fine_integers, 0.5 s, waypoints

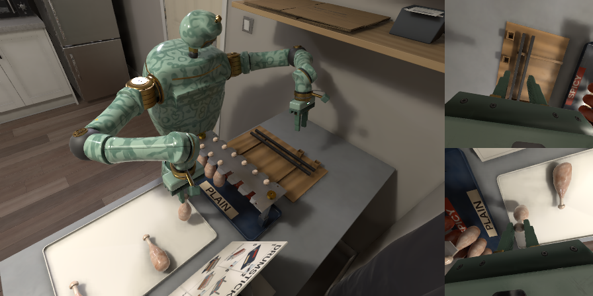R 508 -333 160, 0 0 -100, -2 -100 0, 21. L 544 231 196, 26 -1 -97, -2 -100 0, 36. Base. Camera 865 -545 754, -52 52 -68, 66 75 6
50790,-33310,15950,31399,-355,24,2086,54425,23075,19612,31098,-316,4137,3613,0,0,0

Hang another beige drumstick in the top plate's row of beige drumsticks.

52519,-24652,19231,31447,-351,-9,1701,54413,23086,19618,31076,-489,4086,3613,-7,6,-1
